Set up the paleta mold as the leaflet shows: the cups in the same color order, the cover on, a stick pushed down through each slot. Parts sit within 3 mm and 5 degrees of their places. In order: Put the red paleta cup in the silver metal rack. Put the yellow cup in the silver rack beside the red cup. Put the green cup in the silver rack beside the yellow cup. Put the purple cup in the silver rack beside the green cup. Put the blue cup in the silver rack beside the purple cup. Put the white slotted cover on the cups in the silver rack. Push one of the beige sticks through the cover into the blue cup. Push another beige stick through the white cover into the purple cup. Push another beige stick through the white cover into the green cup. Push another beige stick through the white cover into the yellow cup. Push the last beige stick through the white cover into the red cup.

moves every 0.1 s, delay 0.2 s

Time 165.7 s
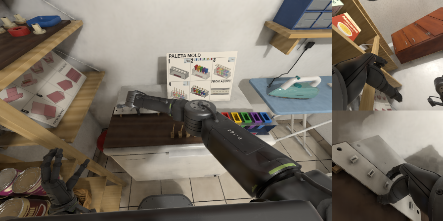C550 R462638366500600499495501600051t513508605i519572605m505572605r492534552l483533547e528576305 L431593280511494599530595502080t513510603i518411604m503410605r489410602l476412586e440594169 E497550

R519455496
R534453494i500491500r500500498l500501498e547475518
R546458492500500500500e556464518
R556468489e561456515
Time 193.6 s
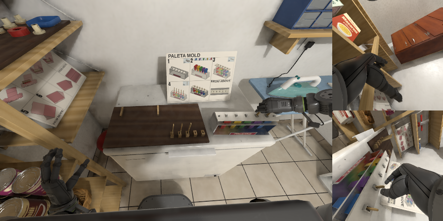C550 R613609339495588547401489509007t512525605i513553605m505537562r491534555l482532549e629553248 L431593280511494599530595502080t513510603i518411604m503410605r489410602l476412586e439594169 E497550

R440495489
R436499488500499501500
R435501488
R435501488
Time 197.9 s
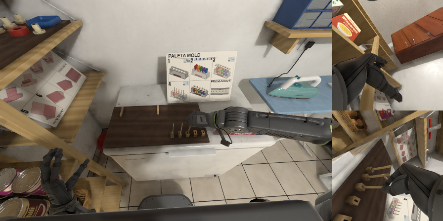C550 R530615324493588547401487509000t512532605i515542605m505537557r492534552l483533547e621561272 L431593280511494599530595502080t513510603i518411604m503410605r489410602l476412586e439594169 E497550

hold
hold
R500489499
R500477499m500500499r500501499l500501499
R503460500
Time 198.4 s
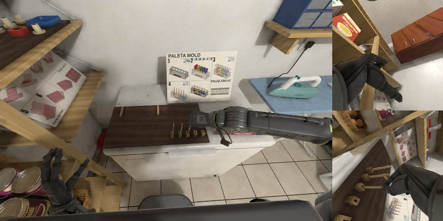C550 R530615324493588547401487509000t512532605i514542605m505537555r492534549l482534545e621560272 L431593280511494599530595502080t513510603i518411604m503410605r489410602l476412586e439594169 E497550

R509450502
R522446504
R536450507500501500500
R550460510
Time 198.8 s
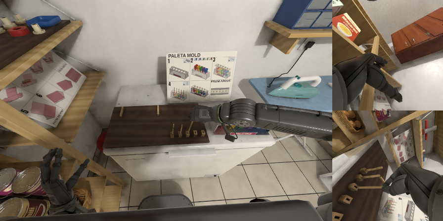C550 R532602325493588547401487510000t512532605i514542605m506537554r492535549l482534544e623554268 L431593280511494599530595502080t513510603i518411604m503410605r489410602l476412586e439594169 E497550

R559470512
R564480513
R566487514
R567493514500501500500
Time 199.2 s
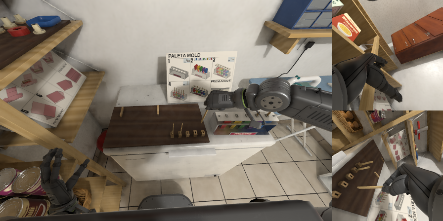C550 R549589328494588547401487510000t512533605i514542605m506537554r492535549l482534544e628551254 L431592280511494599530595502080t513510603i518411604m503410605r489410602l476412586e439594169 E497550

R568495514
R569497514
R569498514500501499500
R568500514
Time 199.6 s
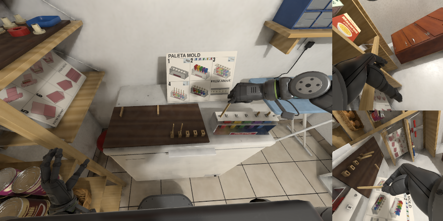C550 R575585334493588547402486511000t512533605i514542605m506537554r492535549l482534544e630551245 L431592280511494599530595502080t513510603i518411604m503410605r489410602l476412586e439594169 E497550

R564502513
R552506511
R538508508
R521508504
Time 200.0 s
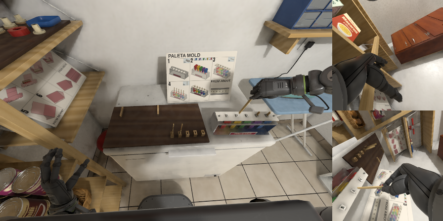C550 R596586338493588548402486511000t512533605i514543605m506537554r492535549l482534544e629551244 L431592280511494599530595502080t513510603i518411604m503410605r489410602l476412586e439594169 E497550

hold
hold
hold
Rt503510497i501497499r500501499
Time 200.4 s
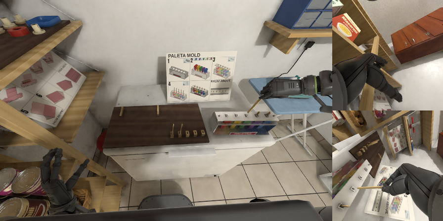C550 R602588339494588547402487511000t512533605i514543605m506537554r492535549l482534544e629551245 L431592280511494599530595502080t513510603i518411604m503410605r489410602l476412586e439594169 E497550

R500500500500501499500
R499503499499502498500
R497507498499504497500
R497509498
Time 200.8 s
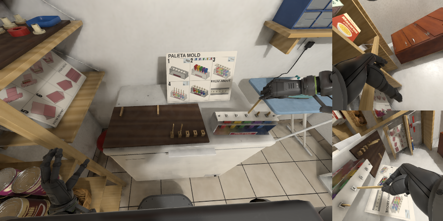C550 R602589339496588547402488513000t513533605i515543605m506537554r492536548l482534544e629551245 L431592280511494599530595502080t513510603i518411604m503410605r489410602l476412586e439594169 E497550

R497508499500502498500
R499508500
R499507500
R499505500
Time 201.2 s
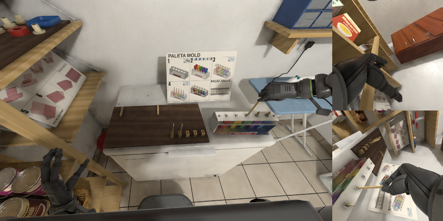C550 R602591339499588547402491515000t513533605i515543605m506537554r492536548l482534544e630551244 L431592280511494599530595502080t513510603i518411604m503410605r489410602l476412586e439594169 E497550

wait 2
R499500499
hold
R499501499
R499508500
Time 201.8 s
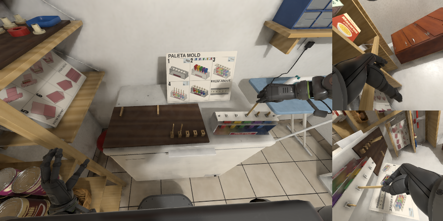C550 R602593339499588547402491515000t513533605i515543605m506537554r492536548l482534544e630551244 L431592280511494599530595502080t513510603i518411604m503410605r489410602l476412586e439594169 E497550

R499518500500499500500
R499529500500498500500
R499536499500497500500
R499538499501497500500
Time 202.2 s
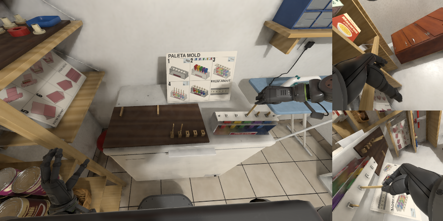C550 R602600339498588547401490514000t513533605i515543606m506537554r492536548l482534544e630552245 L431592280511494599530595502080t513510603i518411604m503410605r489410602l476412586e439594169 E497550

R499536499501497500500
R499528499
R499520499
R498511499
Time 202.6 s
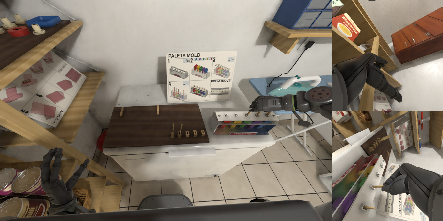C550 R602612338496588547401490511000t513534605i515544606m506537554r492536548l482534544e629553247 L431592280511495599530595502080t513510603i518411604m503410605r489410602l476412586e439594169 E497550

R498505500t502507498i500497499
R498502500t501502500i500499500
R499502500t500499500i500501500
R499502500t500499500
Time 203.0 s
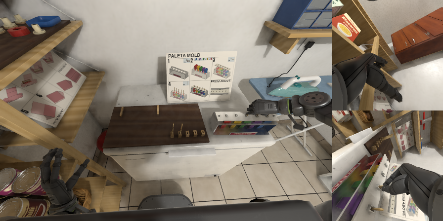C550 R602614339496588548401490511000t513533605i514544606m506537554r492536548l482534544e629553248 L431593280511494599530595502080t513510603i518411604m503410605r489410602l476412586e439594169 E497550

R499501500t500498499i500502500
R499501499i500504501
Rt501495499i499509500m500500501r500500501l500500501
Rt500492499i498514499m500499504
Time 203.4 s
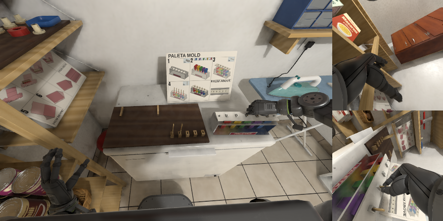C550 R602614339496588547401490511000t513530605i515543606m506537554r492536548l482534544e629554248 L431592280511494599530595502080t513510603i518411604m503410605r489410602l476412586e439594169 E497550

Rt500495500i498508499m500500505r500498505l500499505
Rt500499500
Ri500499500m500501503r500500503l500500503
Rm500500502r500500503l500500501
